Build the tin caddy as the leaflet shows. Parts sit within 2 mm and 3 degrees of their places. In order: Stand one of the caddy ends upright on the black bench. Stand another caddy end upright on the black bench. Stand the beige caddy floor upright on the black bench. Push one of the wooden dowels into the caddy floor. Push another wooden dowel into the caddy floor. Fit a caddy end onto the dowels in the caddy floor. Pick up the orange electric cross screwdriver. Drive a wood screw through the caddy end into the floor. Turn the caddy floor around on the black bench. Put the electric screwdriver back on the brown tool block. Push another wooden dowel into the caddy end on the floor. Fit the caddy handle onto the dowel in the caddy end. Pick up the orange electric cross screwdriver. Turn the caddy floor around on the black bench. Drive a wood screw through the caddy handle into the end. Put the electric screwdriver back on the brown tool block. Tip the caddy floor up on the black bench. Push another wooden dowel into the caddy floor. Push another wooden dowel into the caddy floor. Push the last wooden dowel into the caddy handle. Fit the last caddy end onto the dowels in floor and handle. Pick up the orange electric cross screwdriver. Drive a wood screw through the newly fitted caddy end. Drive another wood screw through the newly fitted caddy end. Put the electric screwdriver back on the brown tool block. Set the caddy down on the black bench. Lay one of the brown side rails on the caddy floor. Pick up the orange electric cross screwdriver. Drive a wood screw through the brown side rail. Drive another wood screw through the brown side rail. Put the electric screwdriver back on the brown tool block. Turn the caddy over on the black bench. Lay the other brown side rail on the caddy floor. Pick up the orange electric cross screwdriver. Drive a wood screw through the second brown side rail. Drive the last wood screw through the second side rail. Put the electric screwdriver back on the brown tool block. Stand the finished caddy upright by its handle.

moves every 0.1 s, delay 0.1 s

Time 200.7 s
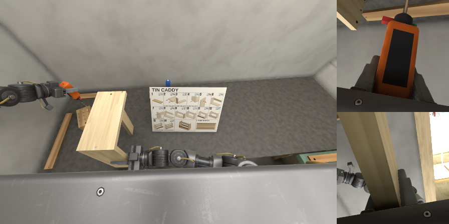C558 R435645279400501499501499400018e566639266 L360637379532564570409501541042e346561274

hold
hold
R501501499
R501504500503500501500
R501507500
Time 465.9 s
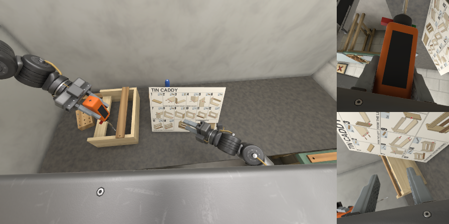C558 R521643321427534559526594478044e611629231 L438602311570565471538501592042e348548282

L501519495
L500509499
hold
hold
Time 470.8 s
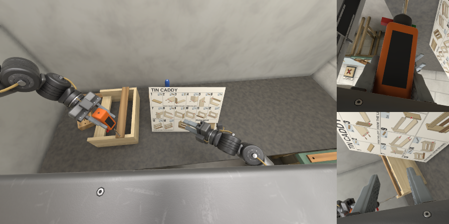C558 R520643321427534559526594478044e611629231 L439614310570565469541500591042e349553284

hold
hold
L500505500
hold
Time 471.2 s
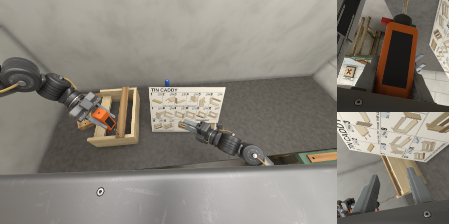C558 R520643321427534559526594478044e611629231 L439614310570565469541500591042e349553284

hold
L499505500
hold
L499505500
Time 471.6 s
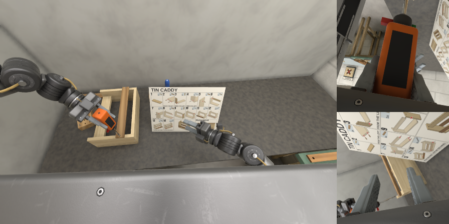C558 R520643321427534559526594478044e611629231 L439614310570565469541500591042e349553284

hold
L500506500
hold
hold
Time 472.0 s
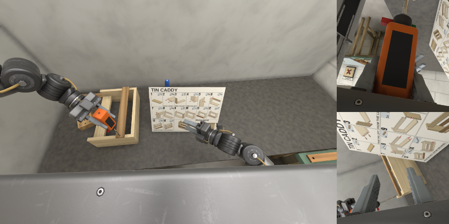C558 R520643321427534559526594478044e611629231 L439614310570565469541500591042e349553284

hold
L499505500
hold
hold
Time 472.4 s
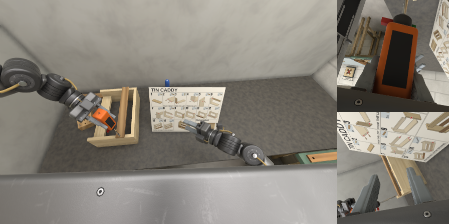C558 R520643321427534559526594478044e611629231 L439614310570565469541500591042e349553284

hold
L499505500
hold
L500506500
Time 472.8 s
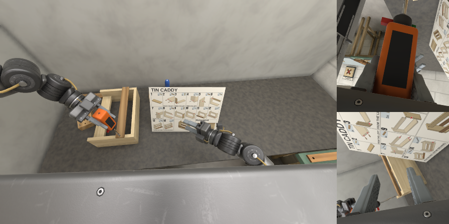C558 R520643321427534559526594478044e611629231 L438615310570564469541500591042e349554284

hold
hold
L499506500
hold
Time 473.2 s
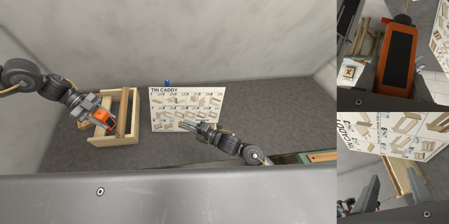C558 R520643321427534559526594478044e611629231 L439615310570565469540500591042e349554284

L499507500
hold
hold
hold
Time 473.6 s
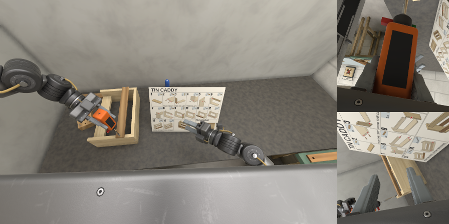C558 R520643321427534559526594478044e610629232 L438615310570565469540500591042e349554284

L499507500
hold
L500507500
L500508500
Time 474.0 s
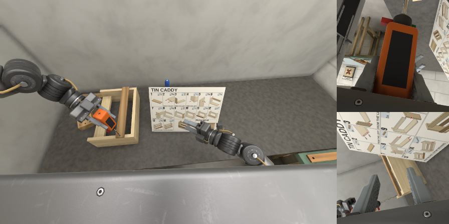C558 R520643321427534559526594478044e611629232 L438615310570565469540500592042e349554284

hold
hold
L499508500
hold
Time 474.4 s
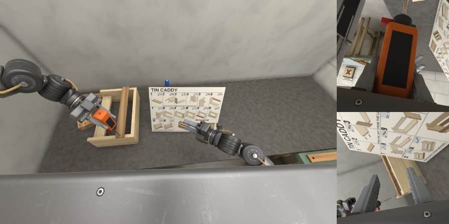C558 R520643321427534559526594478044e610629232 L439615310570565469540500592042e349554284

L499508500
hold
L499508500
hold
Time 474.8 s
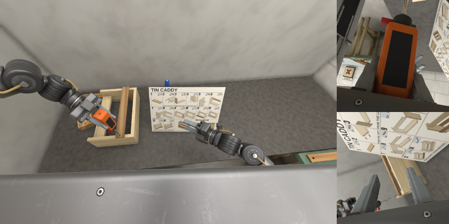C558 R520643321427534559526594478044e610629232 L438616310570565469540500592042e349554284

L499508500
L499509500
hold
hold
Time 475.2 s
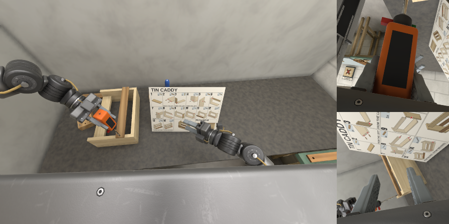C558 R520643321427534559526594478044e610629232 L438616310570565469540500592042e349554284

hold
L499509500
hold
L500509500
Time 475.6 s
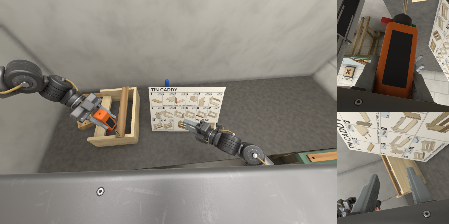C558 R520643321427534559526594478044e610629232 L438616310570564469540500592042e349554284

hold
L499509500
L499509500
hold
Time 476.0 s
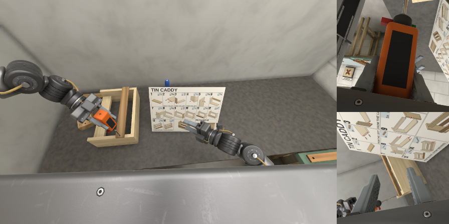C558 R520643321427534559526594478044e610629232 L438616310570565469540500592042e349554285

L499510500
hold
hold
L499510500
